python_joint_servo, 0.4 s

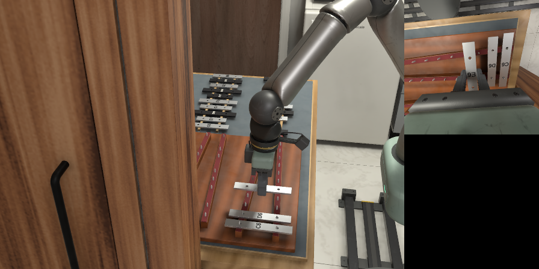R joints -16 30 25 102 -16 51 47, 456 295 957, 0 0 -100, -3 100 0, 24. Torso joints 514. Base. Camera 359 1256 1714, 21 -82 -53, -97 -23 -3
arm.servo_j([-0.279, 0.521, 0.441, 1.786, -0.279, 0.899, 0.818])
arm.gripper.move(0.024)
torso.move(0.514)
base.move(0.000, 0.000, 0.000)

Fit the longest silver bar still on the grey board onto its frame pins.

arm.servo_j([-0.332, 0.575, 0.426, 1.756, -0.300, 0.874, 0.865])
arm.gripper.move(0.021)
